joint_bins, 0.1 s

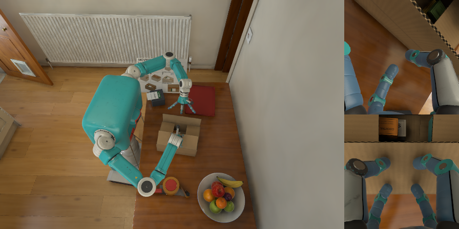R joints 66 45 -58 110 86 -70 118, 419 -57 907, 0 48 -88, 71 -61 -33, 44, tips 0 -29 124, 29 0 123, 0 29 123, -29 0 123. L joints 65 63 -56 115 -80 70 -29, 418 160 937, -1 -47 -88, 0 -88 47, 18, tips 0 16 123, 95 0 110, 0 -16 123, -95 0 110. Torso joints 405. Base. Camera 476 -666 2129, -9 55 -83, 99 17 1

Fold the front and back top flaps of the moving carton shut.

128 128 128 128 128 128 128 89 128 128 128 128 128 128 128 128 128 128 128 128 128 128 128 128 128 128 128 37 128 128 128 128 128 128 128 128 128 128 128 128 128 128 128 128
